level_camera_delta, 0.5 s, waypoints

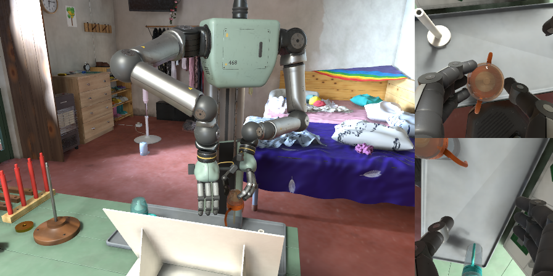R 1 489 853, 0 100 0, 12 0 -99, 85, tips 0 -52 145, 23 50 146, 0 50 147, -23 50 147. L 109 508 943, -25 83 -50, -90 -1 44, 49, tips 0 36 145, 23 -18 147, 0 -30 147, -23 -26 146. Base. Camera 645, 0 31 95, 100 -1 0

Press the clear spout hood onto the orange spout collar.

R500500500t500500500i500500500m500500500r500500500 L502497504500500500513t500508500i500489499m500492500r500490500 B500500500
